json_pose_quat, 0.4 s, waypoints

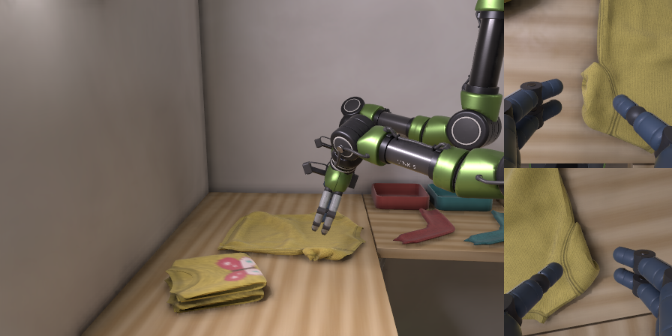R 478 -327 99, 32 1 -95, 3 -100 0, 50, tips 0 -34 146, 12 33 147, -12 33 146. L 448 -14 100, 31 2 -95, 9 -100 0, 49, tips 0 34 145, 12 -33 146, -12 -33 147. Base. Camera 283 991 467, 31 -92 -23, -95 -31 -3
{"right": {"position": [0.478, -0.327, 0.099], "rotation": [0.002, -0.987, -0.017, -0.160], "gripper": 0.050, "thumb": [0.000, -0.034, 0.146], "index": [0.012, 0.033, 0.147], "middle": [-0.012, 0.033, 0.146]}, "left": {"position": [0.448, -0.014, 0.100], "rotation": [0.006, -0.986, -0.042, -0.160], "gripper": 0.049, "thumb": [0.000, 0.034, 0.145], "index": [0.012, -0.033, 0.146], "middle": [-0.012, -0.033, 0.147]}, "base": [0.000, 0.000, 0.000]}

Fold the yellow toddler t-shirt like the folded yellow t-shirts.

{"right": {"position": [0.476, -0.327, 0.093], "rotation": [0.003, -0.988, -0.018, -0.155], "gripper": 0.049, "thumb": [0.000, -0.032, 0.146], "index": [0.012, 0.030, 0.147], "middle": [-0.012, 0.031, 0.146]}, "left": {"position": [0.445, -0.014, 0.093], "rotation": [0.005, -0.987, -0.042, -0.153], "gripper": 0.048, "thumb": [0.000, 0.031, 0.145], "index": [0.012, -0.030, 0.146], "middle": [-0.012, -0.031, 0.147]}}
